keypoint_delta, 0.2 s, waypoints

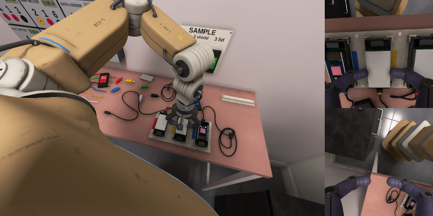R 358 319 -27, 0 100 0, -100 0 4, 27, tips 0 -22 130, 0 21 130. L 82 488 258, 4 100 -1, -97 4 25, 36, tips 0 27 130, 0 -26 131. Base. Head 42 54. Camera 525, 0 81 59, 100 0 0

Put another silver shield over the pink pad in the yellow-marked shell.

R500500500496500500505500500t500500500i500500500 L501502501514500496486501503t500496498i500507497 B500500500
